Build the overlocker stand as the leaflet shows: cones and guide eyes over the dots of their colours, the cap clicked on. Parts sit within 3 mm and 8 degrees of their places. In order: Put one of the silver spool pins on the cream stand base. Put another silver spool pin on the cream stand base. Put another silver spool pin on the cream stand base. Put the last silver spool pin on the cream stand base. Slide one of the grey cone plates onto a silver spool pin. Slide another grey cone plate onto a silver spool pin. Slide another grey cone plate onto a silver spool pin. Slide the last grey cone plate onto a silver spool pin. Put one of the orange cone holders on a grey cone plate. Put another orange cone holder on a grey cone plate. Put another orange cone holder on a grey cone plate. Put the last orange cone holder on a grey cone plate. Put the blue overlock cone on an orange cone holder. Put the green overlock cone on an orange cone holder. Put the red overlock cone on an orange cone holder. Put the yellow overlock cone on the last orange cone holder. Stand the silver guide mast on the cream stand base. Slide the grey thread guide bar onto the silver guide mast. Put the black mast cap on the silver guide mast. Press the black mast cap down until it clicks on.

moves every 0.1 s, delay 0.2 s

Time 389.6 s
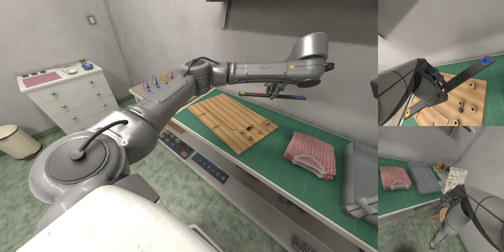C545 R579559259500600500599500490104t509490633i525612635m507613635r489613631e617480215 L598580379500600500486500401019t515469634i526434635m507434636r489453560e506549355

Lt501480494 B519490471
Lt501480494 B526487461
Lt501480494 B532484450
Lt501480494 B536481442
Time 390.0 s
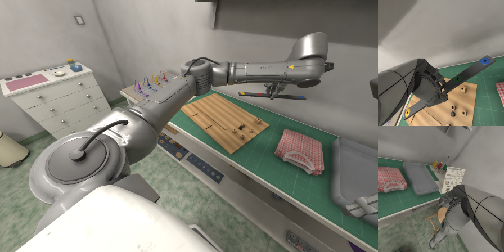C545 R579559259500600500599500490104t509490633i525612635m507613635r489613631e618480215 L599580380500600500486500401019t515469634i526434635m507434636r489453560e508549355

Lt501480494 B541478434
L499497497501500500500t501480494 B545475428
L500498498t501480494 B548473423
Lt501480494 B550472419
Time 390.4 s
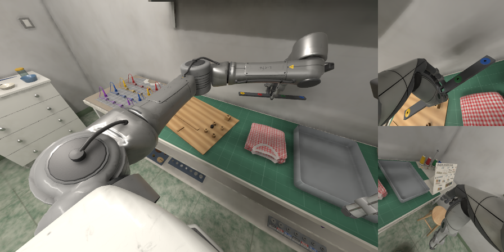C545 R579559259500600500599500490104t509490633i525612635m507613635r489613631e618480215 L598580379500600500486500401019t515469634i526434635m507434636r489453560e507549354

Lt501480494 B551472417
Lt501480494 B551471416
Lt501480494 B550471418
Lt501480494 B549472420
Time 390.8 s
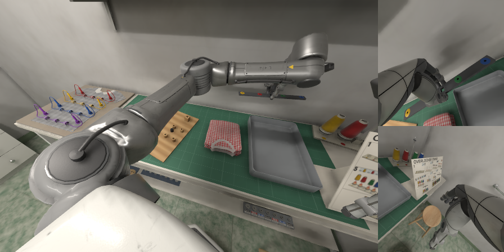C545 R579559259500600500599500490104t509490633i525612635m507613635r489613631e617480214 L598580379500600500486500401019t515469634i526434635m507434636r489453560e506549354

Lt501480494 B547474424
Lt501480494 B544477430
Lt501480494 B539479437
Lt501480494 B534482445
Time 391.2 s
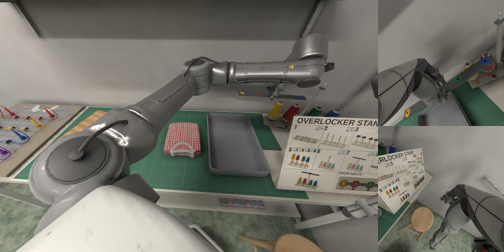C545 R579559259500600500599500490104t509490633i525612635m507613635r489613631e614480216 L598580379499600500486500401019t515469634i526434635m507434636r489453560e500549353

Lt500480494 B529485454
L498498499500500499500t500480494 B523489464
L497499500t500480494 B516492474
Lt500480494 B509495486
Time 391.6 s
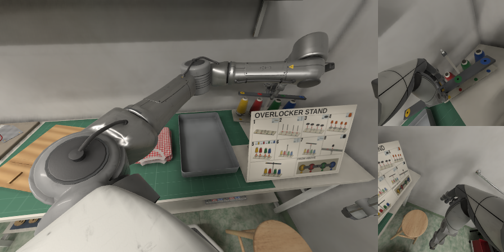C545 R579559259500600500599500490104t509490633i525612635m507613635r489613631e616480215 L598580379499600501486500401019t515469634i526434635m507434636r489453560e505549355

Lt500480494
Lt500480494
Lt500480494
Lt500480494
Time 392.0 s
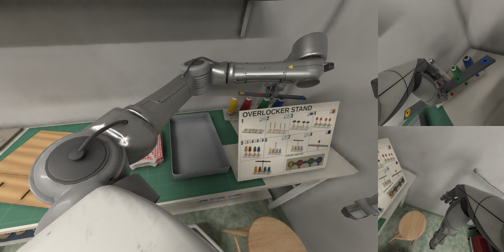C545 R579559259500600500599500490104t509490633i525612635m507613635r489613631e617480215 L598580379500600500486500401019t515469634i526434635m507434636r489453560e506549355

Lt500480494
Lt500480494
Lt500480494
Lt500480494
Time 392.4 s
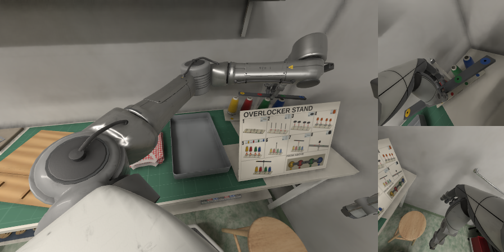C545 R579559259500600500599500490104t509490633i525612635m507613635r489613631e617480215 L598580379500600500486500401019t515469634i526434635m507434636r489453560e506549355

Lt500480494
Lt500480494
L499498500t500480494
L501493503500499500500t500480494
L502486508t500480494
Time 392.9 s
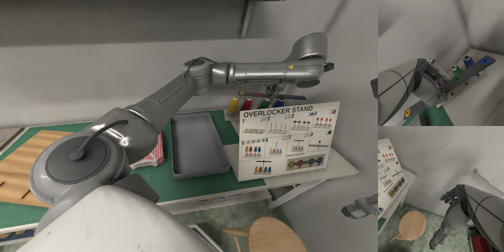C545 R579559259500600500599500490104t509490633i525612635m507613635r489613631e617480215 L598580380500600500486500401019t515469634i526434635m507434636r489453560e506549355

L505477514500497500500t500480494
L507471521500496500500t500480494
L509469529501496500500t500480494
L508473537501497500500t500480494
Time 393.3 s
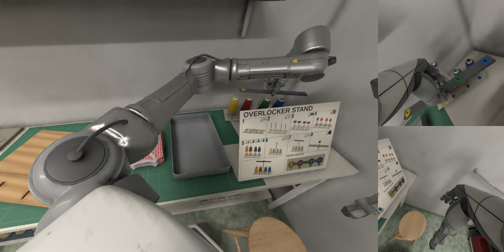C545 R579559259500600500599500490104t509490633i525612635m507613635r489613631e617480215 L600574384500600500489500401019t515469634i526434635m507434636r489453560e511544352

L505484541t500480494
L503495542501499499500t500480494
L501503536t500480494
L500505525t500480494
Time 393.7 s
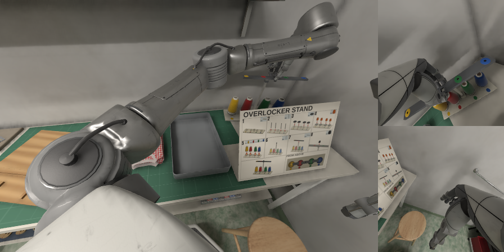C545 R579559259500600500599500490104t509490633i525612635m507613635r489613631e617480215 L603565400499600499492499400019t515469634i526434635m507434636r489453560e520538345

L499505513t500480494
Lt500480494
L498500500t500480494
Lt500480494
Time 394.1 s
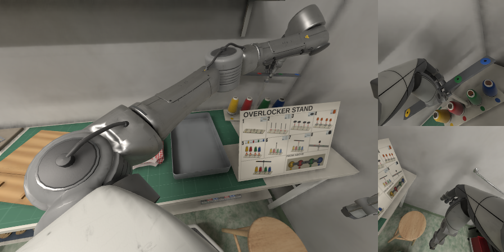C545 R579559259500600500599500490104t509490633i525612635m507613635r489613631e617480215 L604567409500600500493500400019t515469634i526434635m507434636r489453560e525537340

Lt500480494
Lt500480494
Lt500480494
Lt500480494
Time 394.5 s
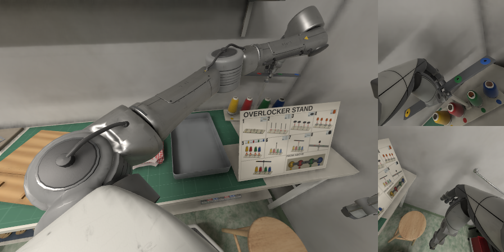C545 R579559259500600500599500490104t509490633i525612635m507613635r489613631e617480215 L604567409500600501492501400019t515469634i526434635m507434636r489453560e525538340

Lt500480494
Lt500480494
L497499498t500480494
L496499497t500480494
Lt499480494
Lt499480494
Lt499480494
Lt499480493
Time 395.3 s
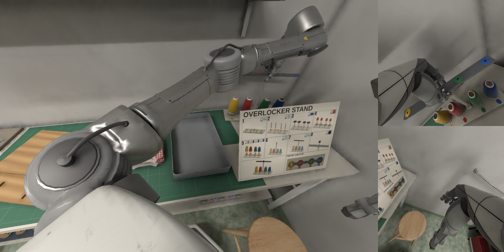C545 R579559259500600500599500490104t509490633i525612635m507613635r489613631e617480215 L604567409500600501493501400019t515469634i526434635m507434636r489453560e524538341

Lt499480493
L497500498t499480494
L497502498t499480494
L497504499t499480494
